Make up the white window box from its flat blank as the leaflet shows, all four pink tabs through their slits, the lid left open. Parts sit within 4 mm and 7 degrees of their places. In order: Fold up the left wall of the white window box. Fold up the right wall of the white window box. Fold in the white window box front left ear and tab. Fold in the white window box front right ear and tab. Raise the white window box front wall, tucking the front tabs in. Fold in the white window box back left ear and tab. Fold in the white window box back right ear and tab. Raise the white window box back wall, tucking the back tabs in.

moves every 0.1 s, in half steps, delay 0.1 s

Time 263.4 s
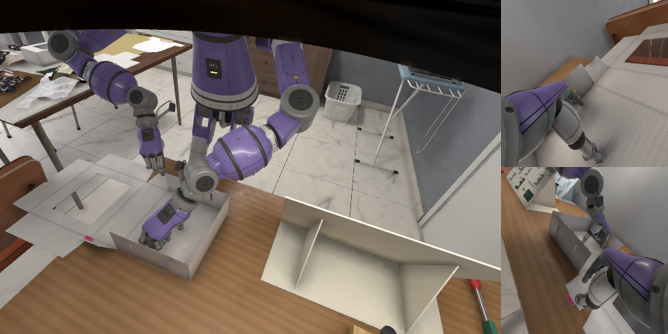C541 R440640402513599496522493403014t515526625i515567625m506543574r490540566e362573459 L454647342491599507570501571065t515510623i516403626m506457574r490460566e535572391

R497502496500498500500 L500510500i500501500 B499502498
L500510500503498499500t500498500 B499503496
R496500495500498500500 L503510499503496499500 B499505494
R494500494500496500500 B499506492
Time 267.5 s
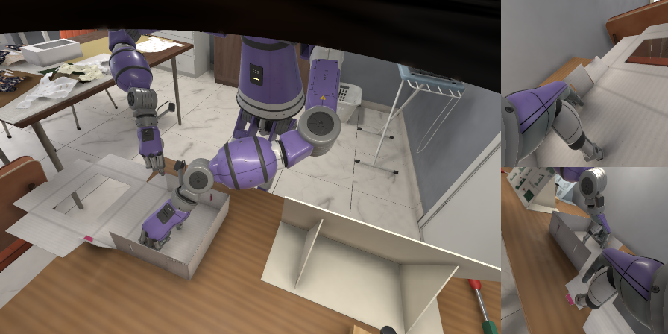C541 R439640402513599495522492403014t515526625i515567625m506543574r490540566e395558484 L454647342491599507570501572063t518508623i516404626m506457574r490460566e544576373

R520534513490502497500 L502528501i500499500
R511536506484502496500
R499524502 Li500497500
R496510498 Li501497499
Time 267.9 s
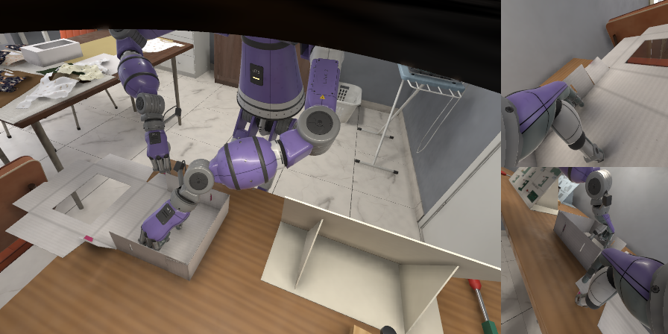C541 R443645404515598490522487403014t515526625i515567625m506543574r490540566e398565489 L453647341490599506570502571064t518510622i515406627m506457574r490460566e544576374

Rt500499500 Li501496499
L504528502i501494498
Li500492497
R498506492502500501500 Li500489497
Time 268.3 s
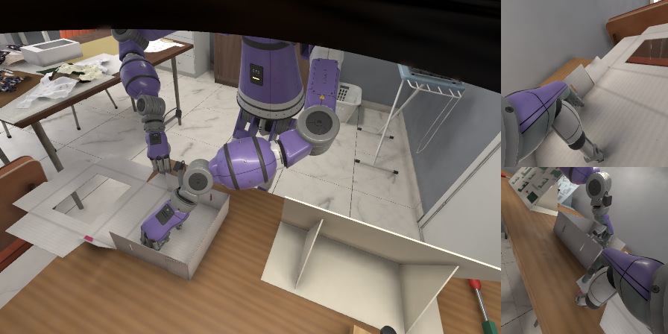C541 R443646404515598487521484404013t515527624i515567625m506543574r490540566e398566490 L453647341491599507570501571064t518510622i516406627m506457574r490460566e544576373

R495506484508500502500 Li500487496
R493506478511500501500t499499500 Li500486495
R493506478511498501500 Li500490496
R494504486510498503500 Li500492497
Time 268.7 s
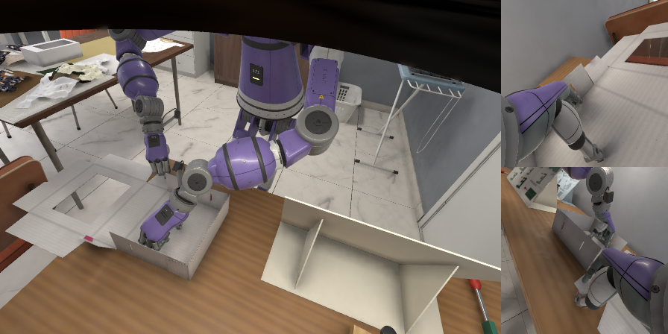C541 R443646402514599492521489403015t516525624i515567625m506543574r490540566e398565486 L453647342492599508570500571068t517510622i515397624m506457574r490460566e543575373

R494504490510498503500
R496504491508500502500t497502500 L504526502i500493497
R497504494506500501500t496503500
R498504492508498502500t496504500
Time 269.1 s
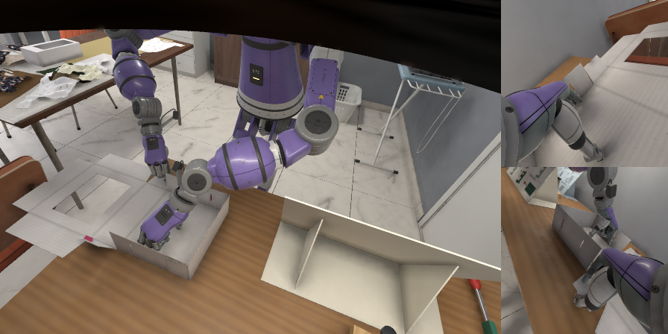C541 R443646401513599498522495403017t517523625i515567625m506543574r490540566e397562481 L453647342493599508570499571069t517509623i515394624m506457574r490460566e543575373

R498502492513496505500t496505500
R498500492513498505500t495505499
R498498492513498505500t495507499e500476466
R496498491512498502500t495507498 Lt501498500
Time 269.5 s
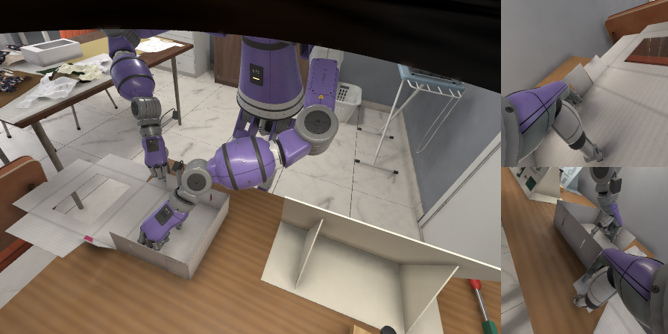C541 R443646401511599505523503403017t517523626i515567625m506543574r490540566e397560476 L453647342493599508570499571069t517509622i515394624m506457574r490460566e543575373

R495498488510498503500t495507498
R493496487508498502500t495508498 Lt501498501
R493496487506498501500t494509498
R492498485502498501500
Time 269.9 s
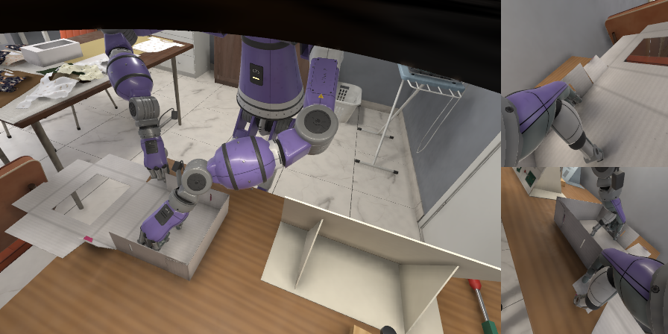C541 R442646400510599513524510403017t516523625i515567625m506543574r490540566e397556470 L453647342493599508570499571069t517509622i515394624m506457574r490460566e543575373

R494502486497500501500t495509497 Lt501498501
R492506489494500499500t496508498
R495504493492500498500 Lt500498500i501494497
R496496495492500498500t500501500
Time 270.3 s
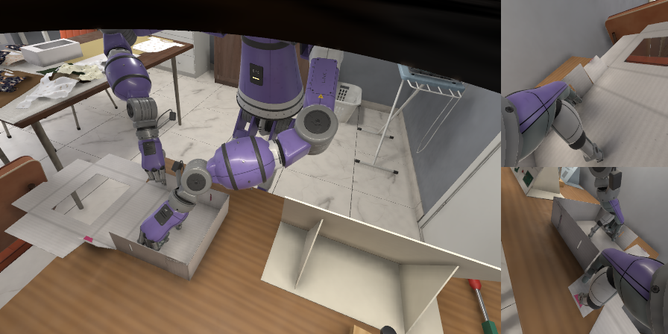C541 R441646397510599511524508403008t511532623i515567625m506543574r490540566e398556469 L453647342492599508570499571069t517510623i515395624m506457574r490460566e543575373

R497488496494500499500t501499500
R499484497t503496501
R500488500t504494501
R499494502t503495501
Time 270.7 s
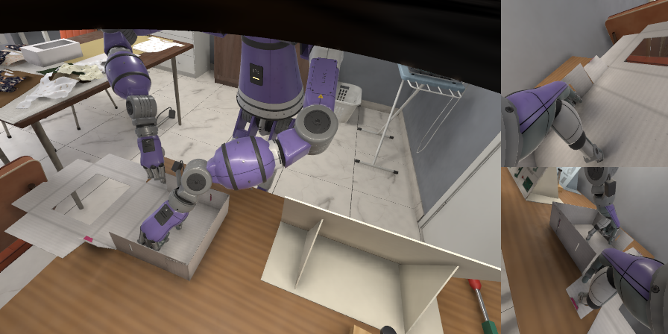C541 R441644397511599507524505403009t512532623i515567625m506543574r490540566e397556471 L453647342492599508570499572069t517510622i515395624m506457574r490460566e543575373

hold
hold
hold
R507504517506500501500
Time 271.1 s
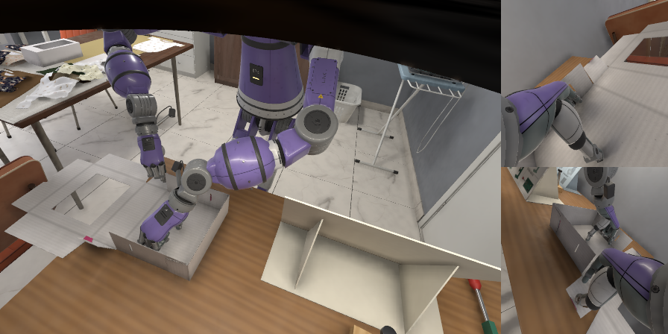C541 R441643398511599507524504403013t515527624i515567625m506543574r490540566e397556472 L453647342492599508570499572069t517510622i515395624m506457574r490460566e543575373

R512506533510498503500
R512516533502498501500 Lt499497501
R507522522492500498500 Li501493497
R502522510487502495500
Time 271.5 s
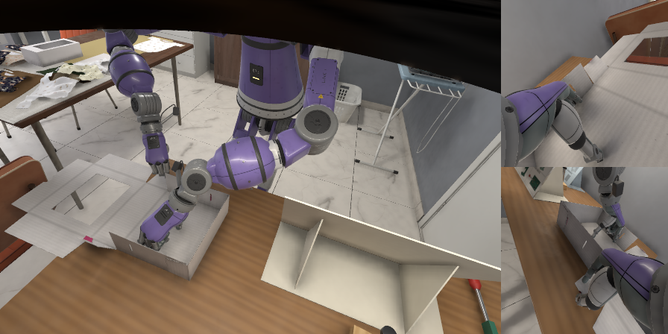C541 R443644403509599510525508403014t515527624i515567625m506543574r490540566e396556475 L453647342492599508570499572069t517510622i515395624m506457574r490460566e543575374

R496512503485502494500
R493504492490502497500
R494502486
R496502482506500501500
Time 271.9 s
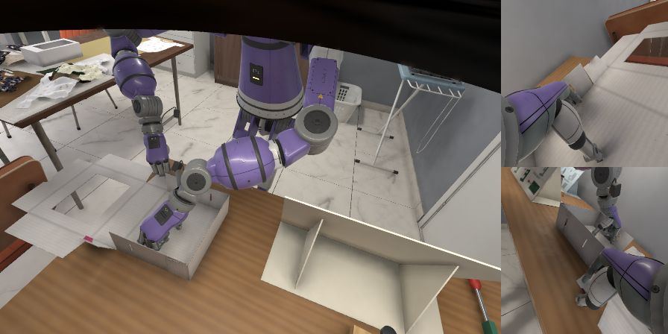C541 R443646403512599501523498403014t515527624i515567625m506543574r490540566e397560480 L453647342492599508570499572069t516510623i515395624m506457574r490460566e543575374

R497500485514498503500
R497498485516498504500
R497498485512498504500e500478462
R494498486 Lt498497500
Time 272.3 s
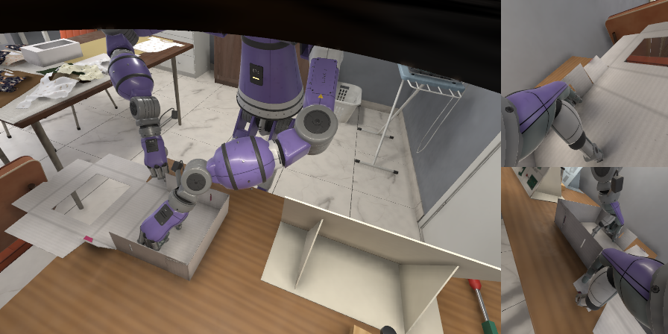C541 R442646400511599509524506403014t515527624i515566625m506543574r490540566e397558474 L453647342492599508570499572069t516510623i515395624m506457574r490460566e542575374

R494498486500500500500
R493500483494502499500
R492502485488502496500t500500501
R493504492484502496500
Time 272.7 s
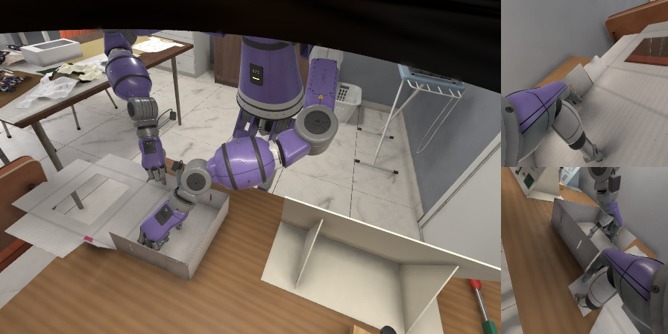C541 R441646398511599507524505403014t515526624i515567625m506543574r490540566e397556471 L453647342493599508570499572069t516509622i515394624m506457574r490460566e543575373

R494504499480502496500
R497506505476504494500
R496506507472504492500
R498510508470504493500
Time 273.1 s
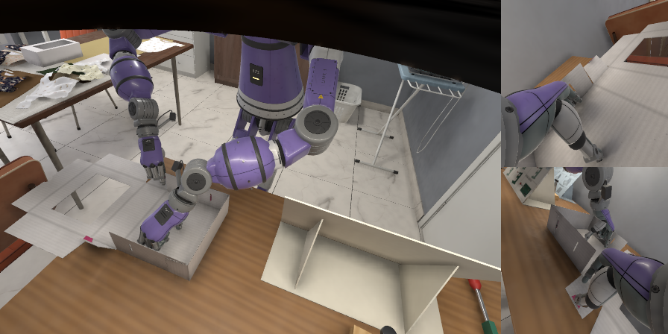C541 R441645397513599495522492403015t515526625i515567625m506543574r490540566e397561478 L453647342492599508570499572069t516509622i515394624m506457574r490460566e543575373

R496514507473502495500t500501499
R497516505482502495500 Lt498498501
hold
hold
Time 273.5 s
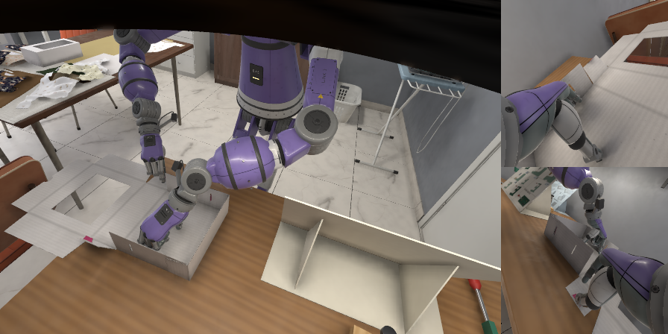C541 R440645398517596478520475405013t515528624i515567625m506543574r490540566e399569490 L453647342493599508570499572069t516509622i515393623m506457574r490460566e542575373

Rt500498501 Li501495498
hold
R500512496500500500500
R501508494508498502500t500498502
R502504492517498502500
R503498490520498504500
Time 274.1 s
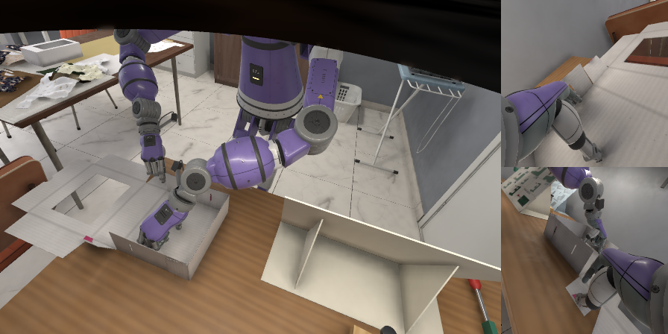C541 R440645398517596479520476405012t515528624i515567625m506543574r490540566e399568489 L453647342492599508570499572069t515509623i515394623m506457574r490460566e542575373

R502494492522498505500t500498501
R501486494516496504500t500498500 Li501495498
R500480496511498501500t500500499
Rt500501499
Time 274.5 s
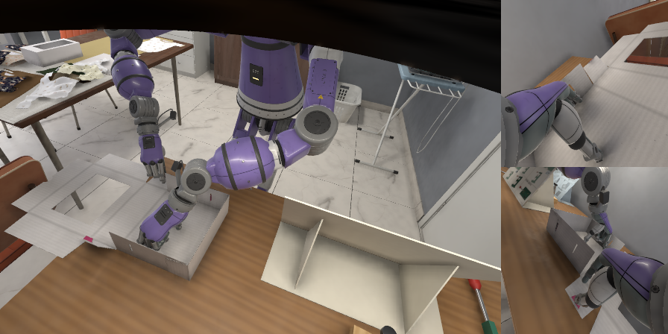C541 R441644397514599492522490403015t515525625i515567625m506543574r490540566e397561480 L453647342492599508570499572069t516509623i516394624m506457574r490460566e543575373

R501496498503500499500
R500502500
Li500496498
hold
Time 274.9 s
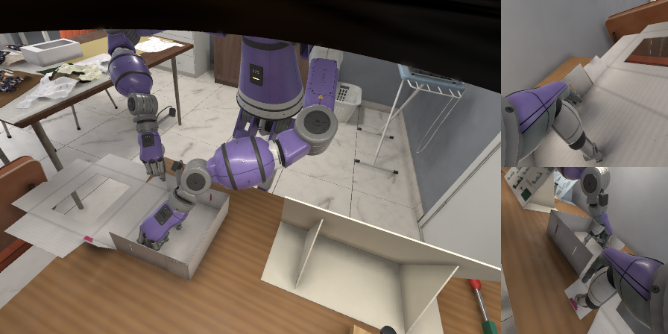C541 R441642398514599495522492403014t515526624i515567625m506543574r490540566e396559479 L453647342492599508570499572069t516509623i516394624m506457574r490460566e543575373

R502502505 Lt497497500i500495497
R506504519
R508512523 Li500494497
R506522514496500500500 Li500494497
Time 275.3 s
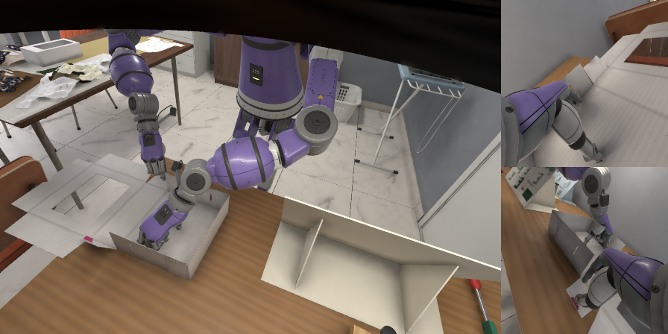C541 R441642399514599495522492403014t515526624i515567625m506543574r490540566e396559481 L453647342492599508570499572069t516510623i515394624m506457574r490460566e543575373

R499524502494500499500 Li500494497
R494520494494502499500
R493512487494502499500
R494506486494500499500 Li501493497
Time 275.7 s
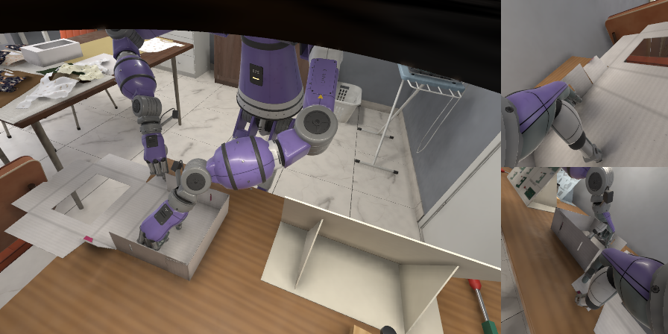C541 R442646401514599491522488403014t515526624i515567625m506543574r490540566e397563484 L453647342492599508570499572069t515510623i515394624m506457574r490460566e543575373

R494504486495500497500
R494504486
R495502488
R498498492t498504499 Li500493497
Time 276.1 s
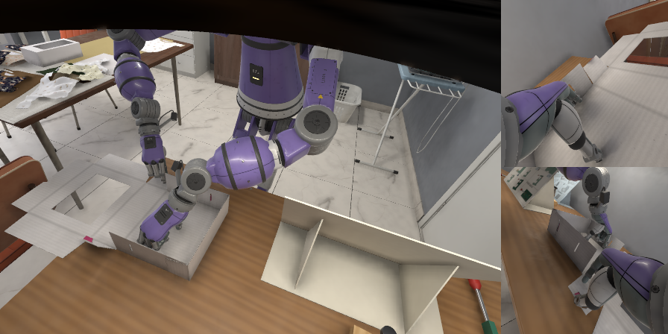C541 R441646399516598488521485403016t516524625i515567625m506543574r490540566e398564484 L453647342493599509570499572069t515509623i515394623m506457574r490460566e542575373

R498492495t497505499 Lt498498501
R497484494t496506499
R494476490497500501500t496507499
R492466485496500500500t496508499
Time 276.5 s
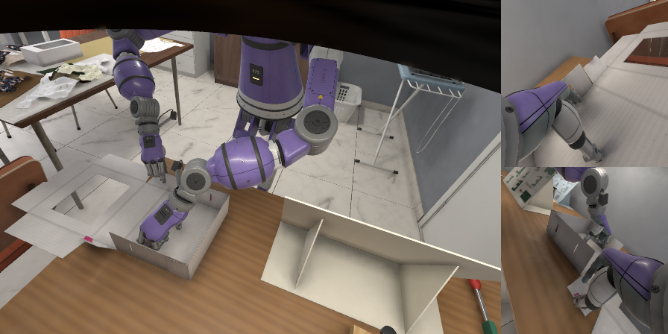C541 R441644398516598488521485403018t517522625i515567625m506543574r490540566e397563484 L453647342492599508570499572069t515509623i515393623m506457574r490460566e543575373

R490458476491500500500t496509498
R486456467489502499500t495510498 Lt499498500i501494497
R492468485486502497500t495511497 Lt499499500
R507490526486500497500t495512497
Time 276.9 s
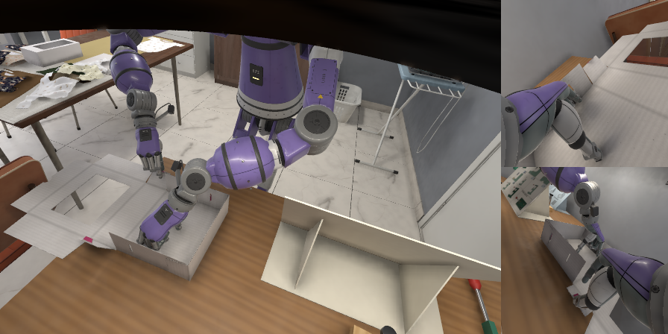C541 R439636395516597483520480404018t517522625i515567625m506543574r490540566e396560484 L453647342493599509570499572069t515508623i515393623m506457574r490460566e542575373

R513520552482502495500e516540576 Lt499498500
R512542545478502495500t501499501
R506550523480502496500t503494502
R493528492
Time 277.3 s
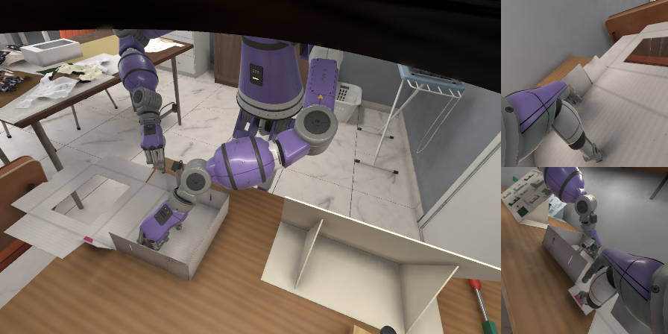C541 R441638401518594471518468407007t512533623i515567625m506543574r490540566e399567497 L453647342493599509570499572069t515509623i515393623m506457574r490460566e543575373

R486500463503504499500t502496501
R482480445512512502500
R478476439519522503500 Li500493497
R476482435519526503500t497507499 Li500495497
